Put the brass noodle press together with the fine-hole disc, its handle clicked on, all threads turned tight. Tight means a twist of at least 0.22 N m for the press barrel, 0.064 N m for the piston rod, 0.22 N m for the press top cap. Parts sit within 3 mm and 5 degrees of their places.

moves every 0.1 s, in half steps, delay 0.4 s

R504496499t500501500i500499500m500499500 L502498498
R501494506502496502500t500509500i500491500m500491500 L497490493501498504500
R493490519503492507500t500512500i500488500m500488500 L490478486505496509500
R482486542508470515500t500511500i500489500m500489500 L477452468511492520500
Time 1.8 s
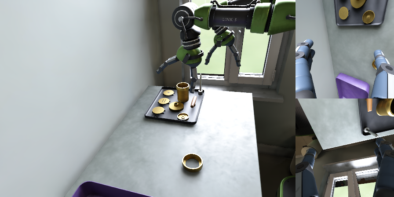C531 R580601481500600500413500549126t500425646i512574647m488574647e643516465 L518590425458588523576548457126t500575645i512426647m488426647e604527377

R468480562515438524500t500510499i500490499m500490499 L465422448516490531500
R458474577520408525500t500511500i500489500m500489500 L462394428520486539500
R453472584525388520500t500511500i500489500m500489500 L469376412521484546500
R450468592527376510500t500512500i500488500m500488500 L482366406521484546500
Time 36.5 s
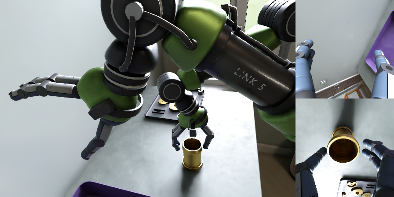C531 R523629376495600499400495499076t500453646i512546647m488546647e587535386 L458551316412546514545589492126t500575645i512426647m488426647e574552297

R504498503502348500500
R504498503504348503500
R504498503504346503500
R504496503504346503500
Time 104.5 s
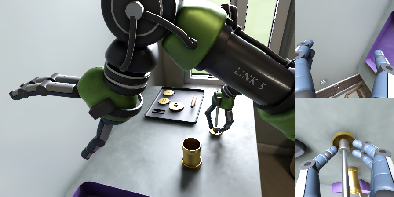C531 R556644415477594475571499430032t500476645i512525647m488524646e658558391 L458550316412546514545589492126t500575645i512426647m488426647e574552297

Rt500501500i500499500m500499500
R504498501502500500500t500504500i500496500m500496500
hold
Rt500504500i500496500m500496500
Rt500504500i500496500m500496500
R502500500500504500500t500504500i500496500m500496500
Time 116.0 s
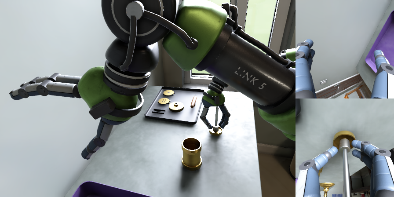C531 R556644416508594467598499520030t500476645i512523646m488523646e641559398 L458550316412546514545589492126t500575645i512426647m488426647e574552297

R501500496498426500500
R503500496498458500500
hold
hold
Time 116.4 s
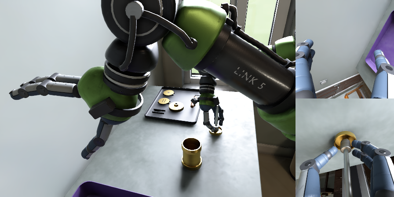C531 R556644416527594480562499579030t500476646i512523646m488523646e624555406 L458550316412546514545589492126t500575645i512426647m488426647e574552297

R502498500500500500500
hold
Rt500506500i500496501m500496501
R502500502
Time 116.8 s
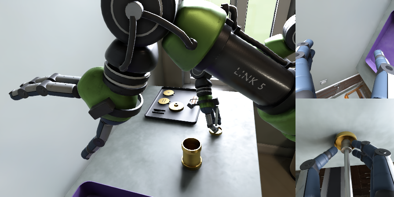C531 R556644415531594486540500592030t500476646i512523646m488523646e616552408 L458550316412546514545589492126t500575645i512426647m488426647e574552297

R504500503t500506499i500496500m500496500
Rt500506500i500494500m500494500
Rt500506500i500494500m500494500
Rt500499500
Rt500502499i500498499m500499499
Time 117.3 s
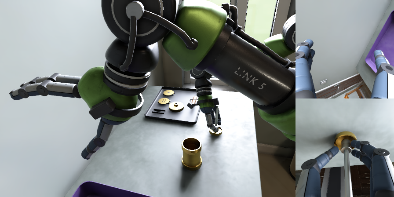C531 R556644415531594486540500592024t500479646i512521647m488521647e616552408 L458550316412546514545589492126t500575645i512426647m488426647e574552297

Rt500510496i500493497m500494497
Rt500519492i500488495m500488495
R502498498502498498500t500523489i500484493m500484494
R502500498505500497500i500484493
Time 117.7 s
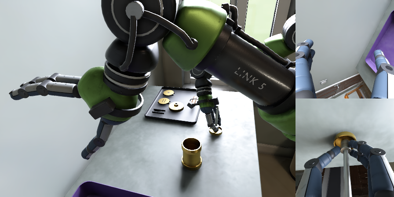C531 R556644416531594486540500592018t500482646i512516647m488516647e616552408 L458550316412546514545589492126t500575645i512426647m488426647e574552297

R502504498507506497500t500520490i500483493m500484494
R502508500507518497500t500520491
R502510502504532499500
R502512502502550500500
R503514505500568500500
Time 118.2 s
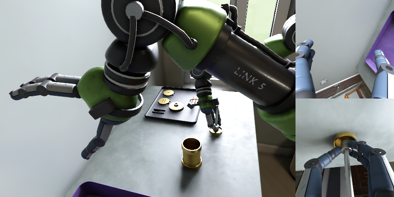C531 R556644416532594488540498592014t500485645i512516646m488516646e616552408 L458550316412546514545589492126t500575645i512426647m488426647e574552297

R505514505500586502500
R505514505500602502500
R507512505500614500500
R509512505500622500500
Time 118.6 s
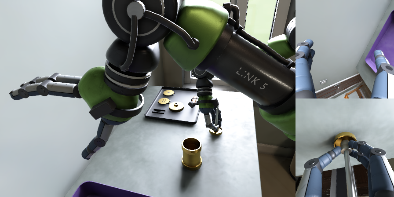C531 R556644416531594484556496583013t500485644i512516646m488516646e618553408 L458550316412546514545589492126t500575645i512426647m488426647e574552297

R512512504500624500500
R512512502500622502500
R512512498500608502500
R510512498500584502500
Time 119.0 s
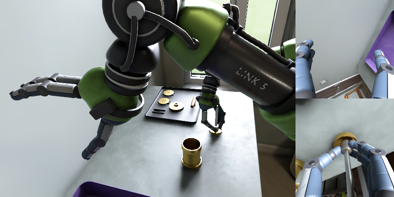C531 R555644416518594471591496541013t500486644i512516646m488516646e630556404 L458550316412546514545589492126t500575645i512426647m488426647e574551297

R509512497500556502500
R507512497500532502500
hold
hold
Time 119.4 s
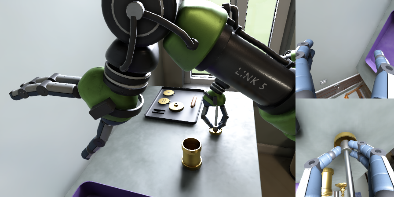C531 R556644417497594466598496479013t500486644i512516646m488516646e644559396 L458550316412546514545589492126t500575645i512426647m488426647e573551297

hold
hold
R507504497t500515494i500488496m500488496
R507498497500500498500t500505498i500496499m500496499
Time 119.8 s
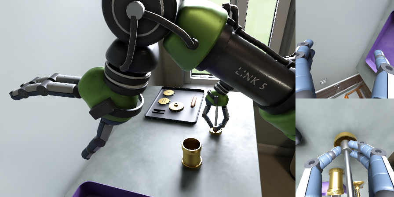C531 R556644417489594467592497462013t500486644i512516646m488516646e650559393 L458550316412546514545589492126t500575645i512426647m488426647e573551297

R507498497t500499500i500501500m500501500
R506494499t500498500i500502500m500502500
R507482507t500497500i500503500m500503500
R511464520t500497500i500504500m500504500
R514426539500500498500t500492500i500507500m500507500
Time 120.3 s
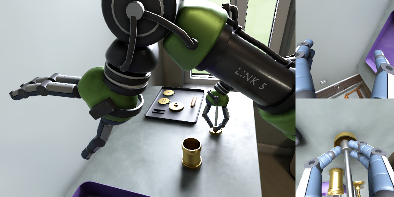C531 R556644417489594467592497461014t500485644i512516646m488516646e650559393 L458551316412546514545589492126t500575645i512426647m488426647e573552297

R519394549502498502500
R518378539513486518500
R520382517529472537500
R519404493547456554500
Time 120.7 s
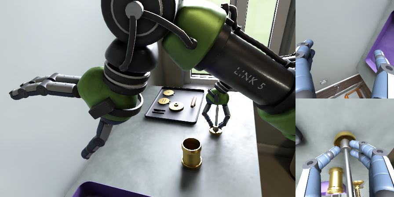C531 R557642418490594467592496461021t500481645i512519646m488519647e651559393 L458550316412546514545589492126t500575645i512426647m488426647e574552297

R519426481557448561500t500499501
R520446475566444561500
R520456473570446557500
R522464473575448552500
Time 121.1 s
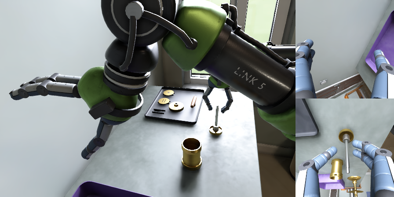C531 R559625424485595472594505467033t500474645i512525646m488525647e657559389 L458551316412546514545589492126t500575645i512426647m488426647e574552297

R523468471578452548500
R525472469580456546500
R525476465582460545500
R528484464585464541500
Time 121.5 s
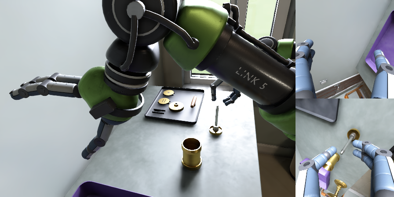C531 R562615421459591495591541504035t500473646i512525646m488525647e672555379 L458550316412546514545589492126t500575645i512426647m488426647e574552297

R528492464587468539500
R525504467587474538500
R522518473587478538500
R519530479588484536500
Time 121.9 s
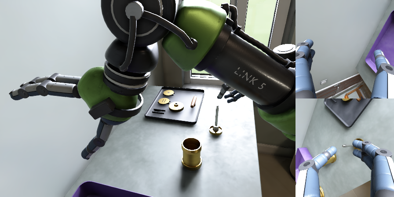C531 R564610417436575518572552546035t500473646i512525646m488525647e684550373 L458551316412546514545589492126t500575645i512426647m488426647e573551297

R515540484588488534500
R512552490577494526500
R509562493562496519500
R507560497539500512500
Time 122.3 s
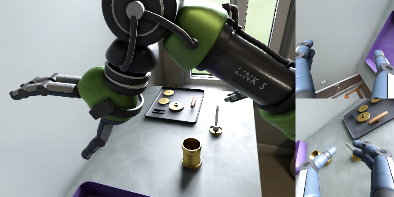C531 R568609412418546535553535577035t500473646i512525646m488525647e691547374 L458550316412546514545589492126t500575645i512426647m488426647e573551297

R504552499521500507500
R502534498
hold
hold
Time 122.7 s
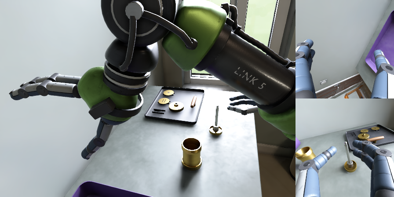C531 R569616410411515544545507589035t500473646i512525646m488525647e687550381 L458550316412546514545589492126t500575645i512426647m488426647e573551297

hold
R502500500
hold
R495502503t500502499m500499499
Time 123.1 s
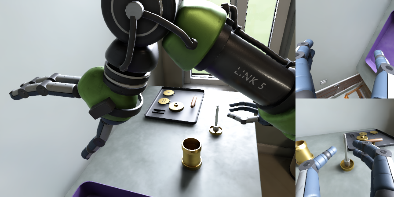C531 R570623410411508545545500589035t500473646i512525646m488525647e681553384 L458550316412546514545589492126t500575645i512426647m488426647e573551297

R486502510t500507498i500496499m500495499
R469504518498498500500t500502499i500499500m500499500
R451506527t500507498i500495499m500495499
R443506530t500498501i500500501m500501501
R451504527t500502500i500498500m500498500
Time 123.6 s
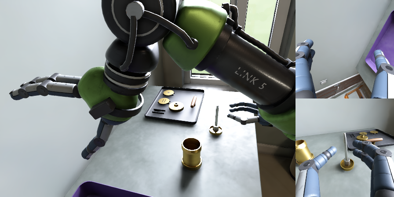C531 R570623410411508545545500589034t500473646i512525646m488525647e681553384 L458550316412546514545589492126t500575645i512426647m488426647e573551297

R465502517t500497502i500501501m500502501
R480502509
R489500506
Rt500499500
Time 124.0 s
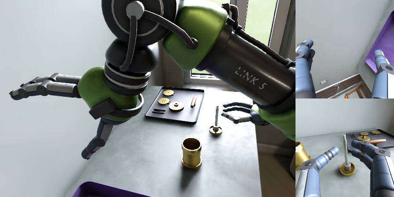C531 R563624413411509544544500590025t500479644i512522646m488521646e674555384 L458550316412546514545589492126t500575645i512426647m488426647e573551297

hold
hold
hold
Rt500505500i500495500m500495500
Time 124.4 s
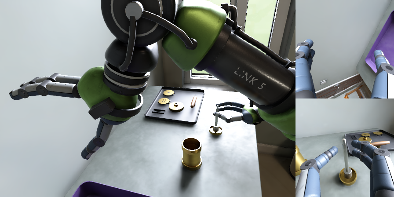C531 R558625415411509544544500590029t500476646i512523647m488523647e670556385 L458550316412546514545589492126t500575645i512426647m488426647e573551297

hold
Rt500505500i500495500m500494500
Rt500505500i500495500m500494500
Rt500505500i500495500m500495500
Rt500505500i500495500m500494500
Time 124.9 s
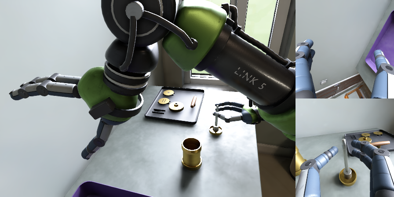C531 R558625416411509544544500590026t500478646i512521647m488521647e670556385 L458551316412546514545589492126t500575645i512426647m488426647e573551297

Rt500505500i500495500m500494500
Rt500505500i500495500m500494500
Rt500505500i500495500m500494500
Rt500501500i500494500m500499500
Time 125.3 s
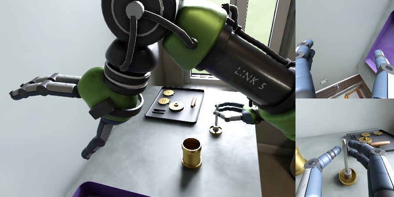C531 R558625416411509544544500590014t500484646i512515647m488515647e670556385 L458550316412546514545589492126t500575645i512426647m488426647e573551297

Rt500504498i500498499m500496498
Rt500507497i500496498m500494497
Rt500509496i500495497m500493497
hold
R502490498t500509496i500494497m500492497
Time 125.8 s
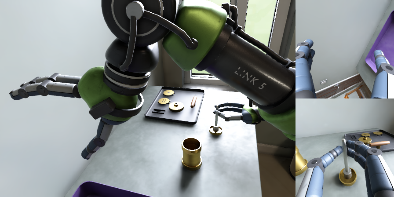C531 R558625416411509544544500590007t500487647i512511648m488511648e670556385 L458550316412546514545589492126t500575645i512426647m488426647e573551297

R501476496
R489452482500496500500t500508497
R468428461500484500500
R447408435500472500500
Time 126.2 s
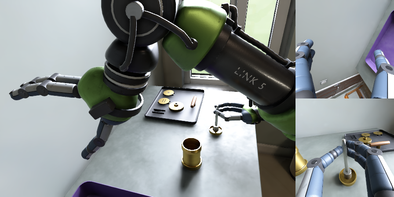C531 R558625416411509544544500590005t500488645i512510647m488511647e670556385 L458551316412546514545589492126t500575645i512426647m488426647e573551297

R429402419500462502500
R421400407502462502500
R414402402502468500500
R412404398502476500500
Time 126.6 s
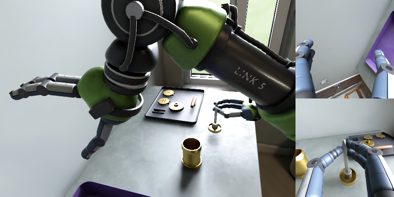C531 R555618412409510540540500592005t500489645i512510646m488511647e674555385 L458550316412546514545589492126t500575645i512426647m488426647e573552297

R411406393
R417424396
R424456403
R441492424
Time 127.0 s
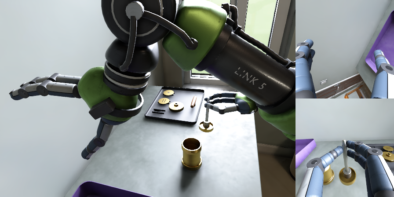C531 R542602397403509522522500598005t500489645i512511646m488511647e675555388 L458551316412546514545589492126t500575645i512426647m488426647e573551297

R465518452
R485526478
R497520493
R502510498
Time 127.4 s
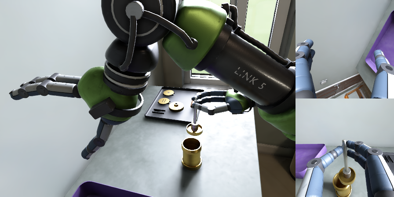C531 R528592381402509518518500598005t500489645i512511646m488510647e669557395 L458550316412546514545589492126t500575645i512426647m488426647e574552297

hold
hold
hold
hold
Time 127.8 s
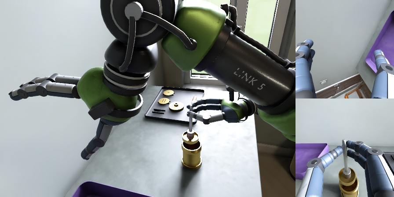C531 R525595377402509518518500598005t500489645i512511646m488510647e662558396 L458551316412546514545589492126t500575645i512426647m488426647e574552297

hold
R502502500 L502502500
R504512501e498516500 L504512501e498514500
R504522501e498526500 L504524501e498526500
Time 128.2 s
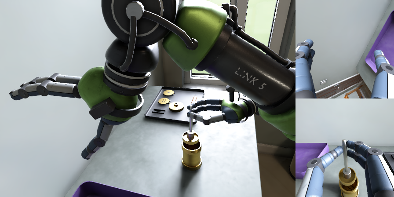C531 R525596377402509518518500598005t500489645i512511646m488510647e662558396 L458551316412546514545589492126t500575645i512426647m488426647e574552297

R502524500e500530500 L504524501e498528500
L502514500
hold
hold
